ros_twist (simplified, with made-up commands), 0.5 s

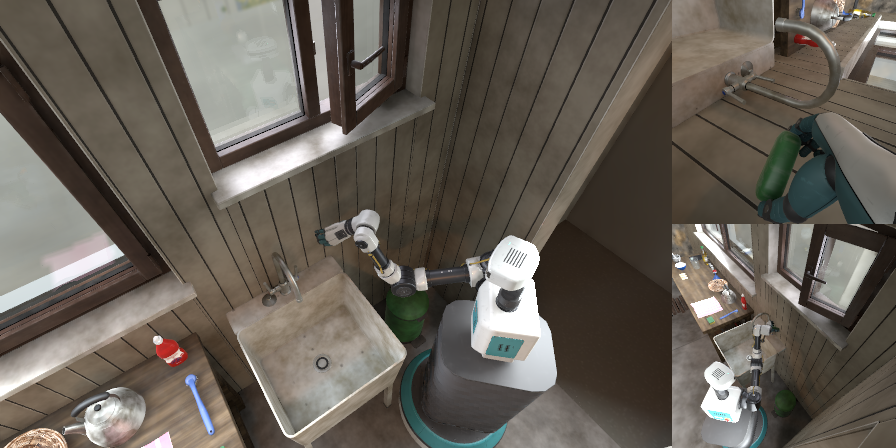R 652 -218 1213, 50 -65 -57, 65 72 -25, 74, tips 16 3 125, 20 96 125, 4 87 126, -12 88 122, -28 90 109. Camera 366 649 2372, 18 -61 -77, -98 -21 -6

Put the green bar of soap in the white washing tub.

twist: {linear: {x: -0.004, y: 0.101, z: -0.254}, angular: {x: 0.12, y: 0.61, z: 0.18}}
gripper: {position: 0.059}
thumb: {thumb_x: -0.002, thumb_y: 0.002, thumb_z: -0.002}
index: {index_x: 0.002, index_y: -0.002, index_z: 0.000}
middle: {middle_x: 0.000, middle_y: 0.000, middle_z: 0.000}
ring: {ring_x: 0.000, ring_y: 0.000, ring_z: 0.000}
little: {little_x: 0.000, little_y: 0.000, little_z: 0.000}
